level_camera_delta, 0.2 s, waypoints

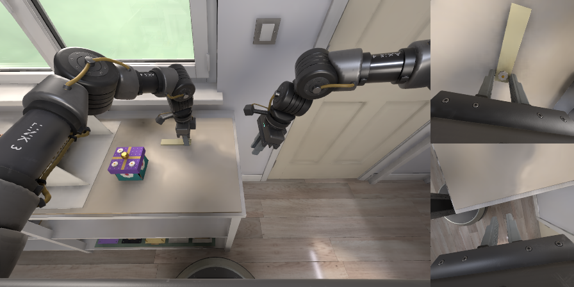R 136 472 373, -28 96 0, 1 0 100, 18. L -121 572 500, 0 100 0, -1 0 100, 30. Base. Head 0 50. Camera 602, 0 77 64, 100 0 0

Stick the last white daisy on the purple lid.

R499500500 L500500500500500499485 E499500
